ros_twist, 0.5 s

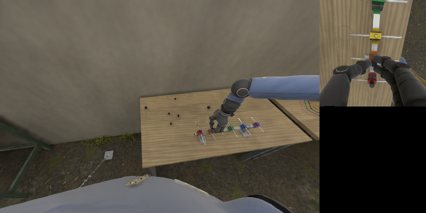R 562 -312 146, 0 0 -100, -95 -30 0, 4, tips 0 -15 176, 15 11 178, -15 12 178. Base. Camera 132 4 834, 63 10 -77, 16 -99 -1

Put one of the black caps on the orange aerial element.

twist: {linear: {x: 0.001, y: -0.001, z: -0.014}, angular: {x: 0.00, y: 0.00, z: 0.00}}
gripper: {position: 0.000}
thumb: {thumb_x: 0.000, thumb_y: 0.000, thumb_z: 0.000}
index: {index_x: 0.000, index_y: 0.000, index_z: 0.000}
middle: {middle_x: 0.000, middle_y: 0.000, middle_z: 0.000}
cmd_vel: {linear: {x: 0.000, y: 0.000}, angular: {z: 0.000}}
